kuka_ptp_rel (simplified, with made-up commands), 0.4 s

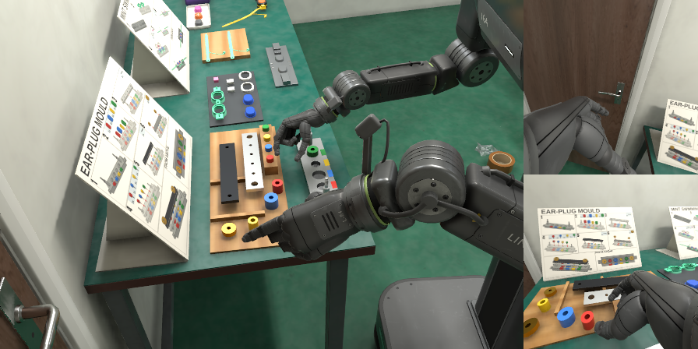R joints -10 11 -13 106 7 -37 57, 479 -118 81, 34 60 -73, 89 -45 4, 23, tips 12 15 105, 12 64 105, 5 36 62, -8 34 55, -17 33 50. L joints -8 58 15 125 51 -56 77, 500 332 341, 43 -61 -67, -82 -57 0, 61, tips 13 11 103, 13 -89 104, 5 -37 63, -9 -34 56, -18 -33 50. Torso joints 852. Base. Camera 494 777 812, 4 -75 -66, -100 1 -7

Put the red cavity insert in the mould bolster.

R: PTP_REL {A1 -0.07, A2 -1.65, A3 -0.35, A4 -0.05, A5 -4.75, A6 -0.54, A7 5.98}
R: GRIP(22.9)
L: PTP_REL {A1 0.02, A2 0.00, A3 -0.01, A4 0.05, A5 -0.04, A6 -0.04, A7 0.05}
L: GRIP(60.4)
